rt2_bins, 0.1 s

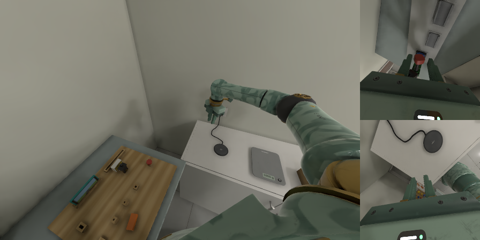R 509 -422 1050, 1 0 -100, -100 -9 -1, 20. L 171 625 967, -16 23 -96, -42 -90 -14, 40. Base. Camera 103 -35 1527, 68 -31 -67, -41 -91 0

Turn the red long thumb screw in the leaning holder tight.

0 128 128 128 128 128 128 209 129 128 114 128 128 128 162 128 128 128
